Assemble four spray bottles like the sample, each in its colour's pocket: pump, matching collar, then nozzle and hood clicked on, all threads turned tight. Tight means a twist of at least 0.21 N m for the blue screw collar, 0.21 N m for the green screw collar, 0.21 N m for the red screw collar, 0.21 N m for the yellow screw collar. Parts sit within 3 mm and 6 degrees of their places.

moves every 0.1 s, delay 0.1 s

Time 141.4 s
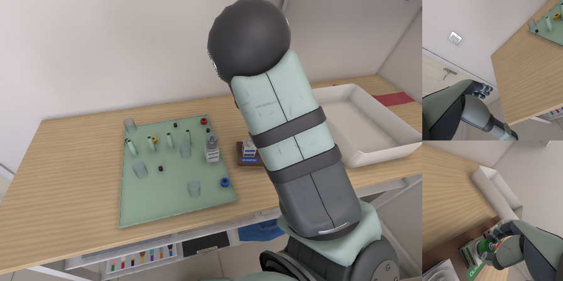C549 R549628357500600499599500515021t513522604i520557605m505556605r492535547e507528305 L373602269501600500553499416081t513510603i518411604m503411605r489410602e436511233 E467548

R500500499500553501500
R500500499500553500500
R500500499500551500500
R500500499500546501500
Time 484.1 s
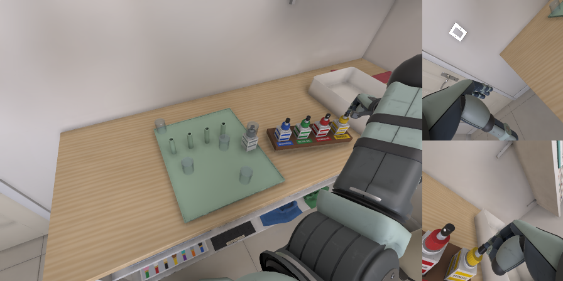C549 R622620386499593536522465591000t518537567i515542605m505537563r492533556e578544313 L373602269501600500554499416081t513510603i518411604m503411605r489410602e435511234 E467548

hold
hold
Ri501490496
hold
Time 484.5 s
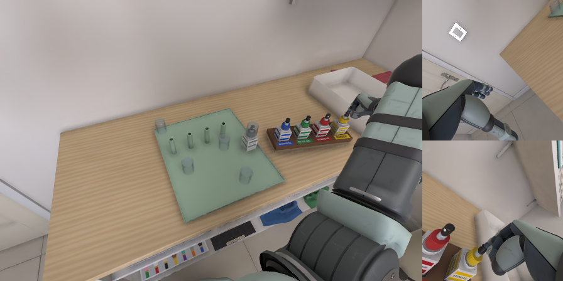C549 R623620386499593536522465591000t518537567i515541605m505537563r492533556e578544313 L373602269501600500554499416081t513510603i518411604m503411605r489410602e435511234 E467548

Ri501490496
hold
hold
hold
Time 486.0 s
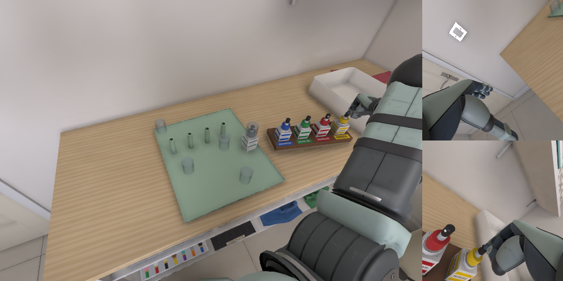C549 R622620386499593536522465591000t518537567i515539604m505537563r492533556e578544313 L373602269501600500554499416081t513510603i518411604m503411605r489410602e435511234 E467548

hold
Ri500495498
R502509497
R502506498
R501503499i500495498
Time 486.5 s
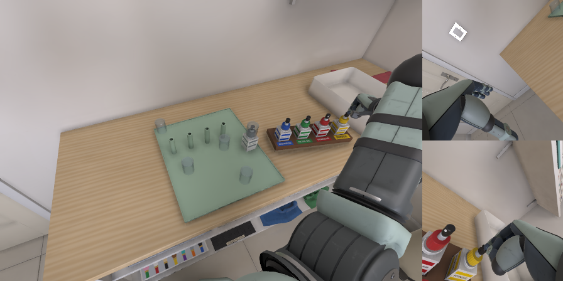C549 R622620385499593536522465591000t518537567i515539604m505537563r492533556e578544313 L373602269501600500554499416081t513510603i518411604m503411605r489410602e435511234 E467548

R501500499i500496498
R501497498
R501494498i499498499
R500493499i499501500
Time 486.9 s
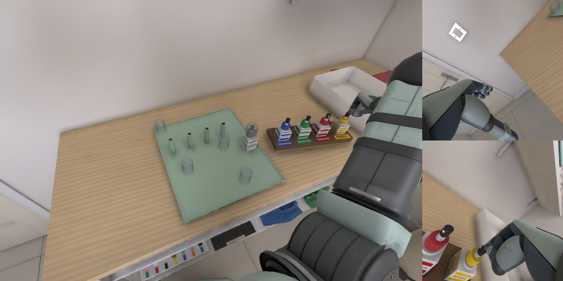C549 R622620385499594534522467592000t518537567i515536603m505537563r492533556e577543312 L373602269501600500554499416081t513510603i518411604m503411605r489410602e435511233 E467548

R500494501i499503501
R501498501i499503501
R501502501i499504502
R501502500
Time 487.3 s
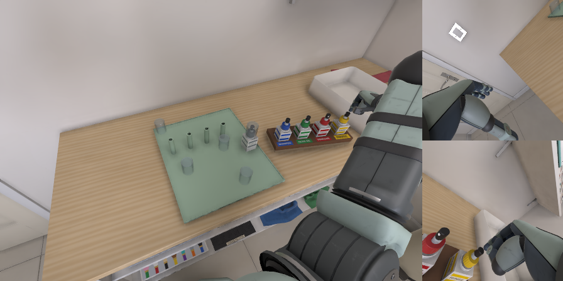C549 R623618385499594534523467592000t518537567i515538603m505537563r492533556e577543312 L373602269501600500554499416081t513510603i518411604m503411605r489410602e435511233 E467548

Ri500501500
hold
hold
R500501499i500501501
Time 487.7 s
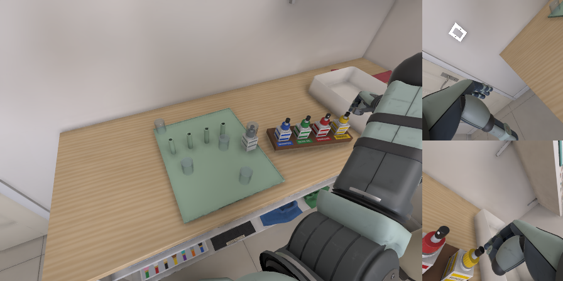C549 R623619386499594534523467592000t518537567i515539604m505537563r492533556e577543312 L373602269501600500553499416081t513510603i518411604m503411605r489410602e434511233 E467548

R500503499
R500504498
R500503498
hold
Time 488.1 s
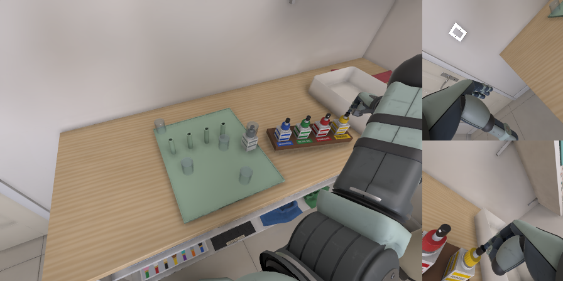C549 R623620386499594534522467592000t518537567i515541605m505537563r492533556e578544312 L373602269501600500554499416081t513510603i518411604m503411605r489410602e434511233 E467548

Ri500499500
hold
hold
R499501499
hold
R498500499
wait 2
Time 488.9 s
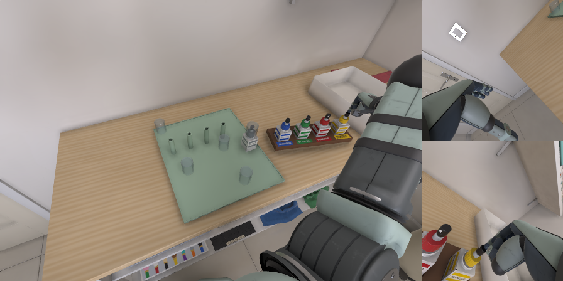C549 R623620386499594534522467592000t518537567i515540605m505537563r492533556e578544313 L373602269501600500553499416081t513510603i518411604m503411605r489410602e435511233 E467548

R499501499
Ri499500500
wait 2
R500501498
R501501497
R502501496
R502501496
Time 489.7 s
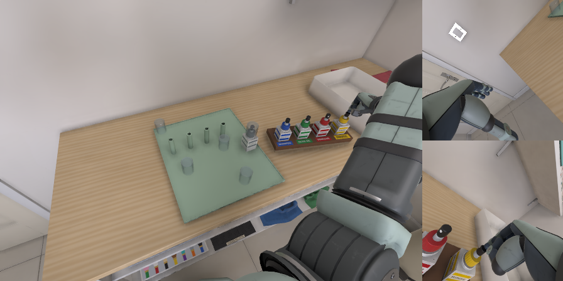C549 R623620386499594534522467592000t518537567i514541605m505537563r492533556e578544313 L373602269501600500554499416081t513510603i518411604m503411605r489410602e435511233 E467548

hold
hold
hold
R500500499i500498499
R499497500
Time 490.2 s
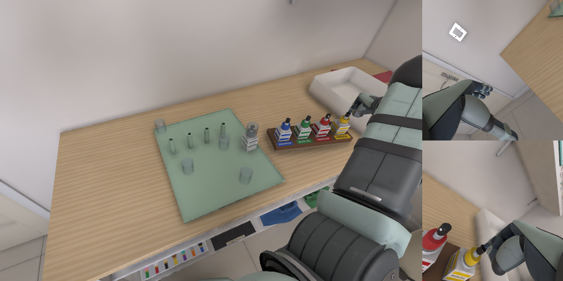C549 R623620385499594535522467592000t518537567i514541605m505537563r492533556e578544312 L373602269501600500554499416081t513510603i518411604m503411605r489410602e435511233 E467548

R497487498
R496478496
R497482496
hold
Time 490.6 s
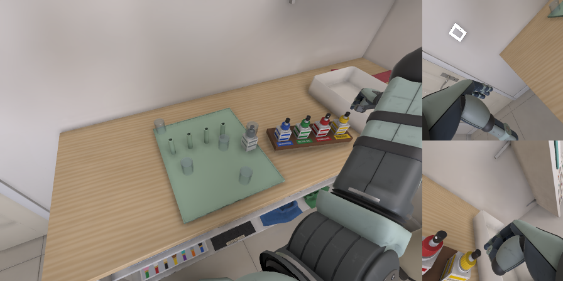C549 R622615385499594534522467592000t518537567i515539604m505537563r492533556e576541311 L373602269501600500553499416081t513510603i518411604m503411605r489410602e434511233 E467548

R500498498
hold
R500499499i500502501
Rt500500507i499509503m500500504
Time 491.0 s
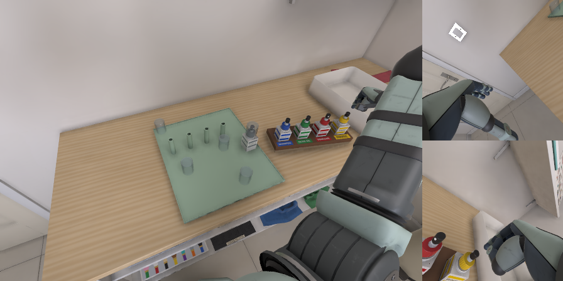C549 R622614385499594534523467592000t518537567i515539604m505537563r492533556e576540311 L373602269501600500553499416081t513510603i518411604m503411605r489410602e434511233 E467548

Rt498493525i500524505m499504519
Rt496472535i502535502m499519535
Rt495457529i503535499m500546537
Rt497460513i503529496m501545523
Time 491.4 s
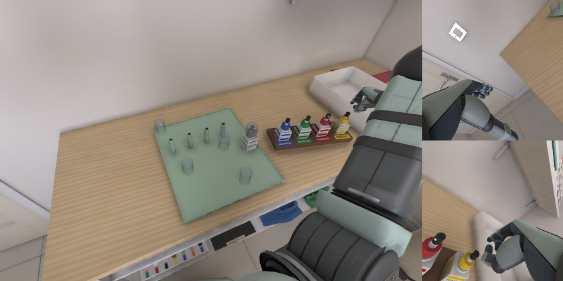C549 R622614385499594534522467592019t515524598i515565609m504545590r492533556e576540311 L373602269501600500554499416081t513510603i518411604m503411605r489410602e434511233 E467548

Rt499474501i502519496m501535508
Rt500489498i503510497m501516500
hold
hold
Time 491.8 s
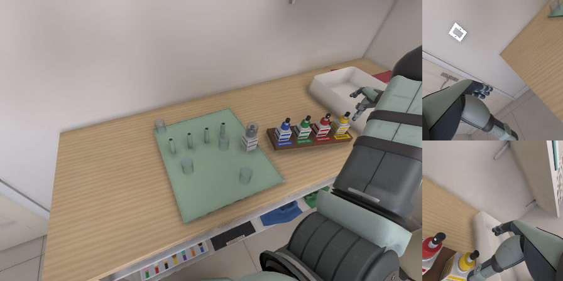C549 R622614385499594534522467592081t513490604i518588605m505588606r492533556e576540311 L373602269501600500554499416081t513510603i518411604m503411605r489410602e434511233 E467548

R499500499496500500500t500501500i501496501m500498500
R499501500492500500500t500504501i501492501m500495500
R499501501491500499500t500508501i500490501m500491500
R500501501491500499500t499510501i500489500m500490500
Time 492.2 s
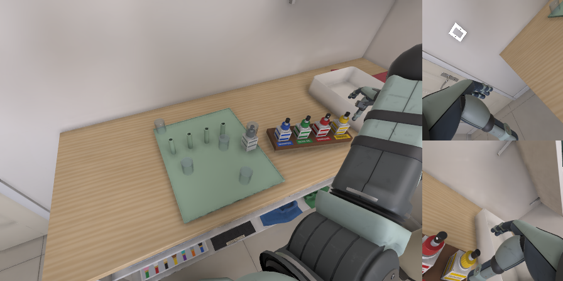C549 R622615385499596527522474594080t513492604i520582605m505586605r492533556e575540312 L373602269501600500554499416081t513510603i518411604m503411605r489410602e434511233 E467548

R500501501491500499500t499511500i500490500m500489500
R500501500491500500500t500511500i500489500m500489500
R499501500491500500500t500511500i500489500m500489500
R499501500491500500500t500511500i500489500m500489500
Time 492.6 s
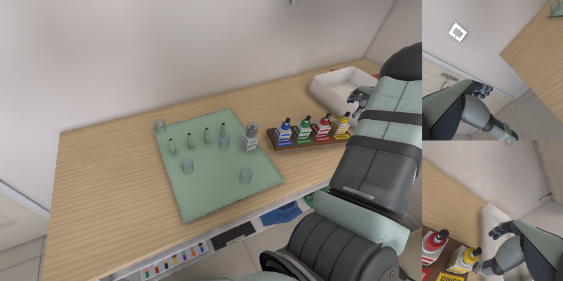C549 R622616385499599514522487597053t513505605i520569605m505572605r492533556e573541314 L373602269501600500554499416081t513510603i518411604m503411605r489410602e434511233 E467548

R499501500491500499500t500511500m500489500
R499502500492500499500t500511500i500495500m500495500
R500503500495500500500t500503500i500496500m500495500
R500504499498500500500t500503500m500496500
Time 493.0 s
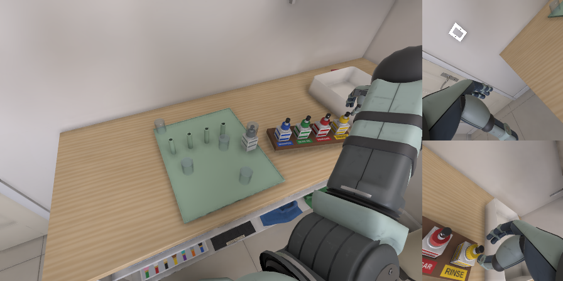C549 R622617385500600501522499598030t513518605i520560605m505562605r492533556e573544316 L373602269501600500554499416081t513510603i518411604m503411605r489410602e434511233 E467548

R500504499m500498500
R499504499t500507499i500496499m500497499r500501498
R499505499t500502500i500500499m500499500r500501500
R500505498i500501500
